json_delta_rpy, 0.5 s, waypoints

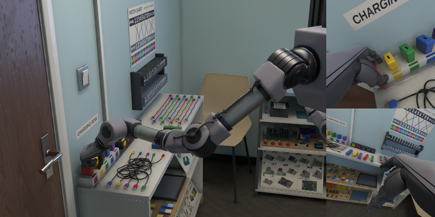R 499 -126 153, 8 40 -91, 86 44 26, 96, tips 15 -12 123, 26 105 124, 5 106 125, -16 106 122, -40 102 103. L 541 675 64, 16 -13 -98, -74 -67 -3, 15, tips 21 -35 124, 25 -95 126, 5 -34 75, -11 -33 67, -26 -32 61. Base. Camera -757 1174 785, 80 -50 -34, -54 -84 -3

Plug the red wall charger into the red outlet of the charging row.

{"right": {"position": {"x": -1.2, "y": -2.2, "z": 0.3}, "rotation": {"roll": -0.1, "pitch": 0.0, "yaw": 0.0}, "thumb": {"thumb_x": 0.0, "thumb_y": 0.1, "thumb_z": 0.0}, "index": {"index_x": 0.0, "index_y": -0.1, "index_z": 0.0}, "ring": {"ring_x": 0.0, "ring_y": -0.1, "ring_z": 0.0}}, "left": {"position": {"x": -2.7, "y": 0.2, "z": 1.3}, "rotation": {"roll": -1.7, "pitch": 0.9, "yaw": 0.1}, "grip": 0.18, "thumb": {"thumb_x": 0.1, "thumb_y": 0.5, "thumb_z": 0.2}, "index": {"index_x": -0.2, "index_y": 0.1, "index_z": 0.1}, "middle": {"middle_x": 0.0, "middle_y": -3.2, "middle_z": 10.3}, "ring": {"ring_x": 0.4, "ring_y": 0.0, "ring_z": 0.3}, "little": {"little_x": -0.2, "little_y": 0.4, "little_z": 0.8}}, "base": {"forward": 0.0, "left": 0.1, "turn_left": 0.0}}
